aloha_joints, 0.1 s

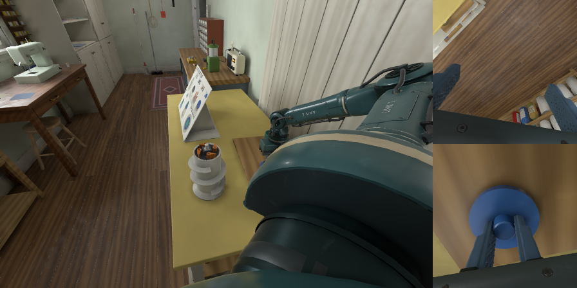R joints 44 104 -80 94 -78 58 30, 239 -595 839, -6 5 -100, -69 -72 0, 25. L joints 156 8 -130 64 -24 105 -140, 408 81 1344, 0 0 -100, 0 100 0, 110. Torso joints 402. Base. Head -50 38. Camera 85 -66 1343, 51 -60 -62, -76 -64 0
[2.731, 0.143, -2.265, 1.113, -0.416, 1.836, -2.443, 1.00, 0.763, 1.809, -1.401, 1.635, -1.359, 1.013, 0.524, 0.23, 0.402, 0.000, 0.000, 0.000, -0.870, 0.663]

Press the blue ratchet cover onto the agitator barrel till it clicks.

[2.732, 0.144, -2.265, 1.114, -0.416, 1.836, -2.443, 1.00, 0.767, 1.826, -1.381, 1.650, -1.360, 1.037, 0.530, 0.01, 0.402, 0.000, 0.000, 0.000, -0.868, 0.663]
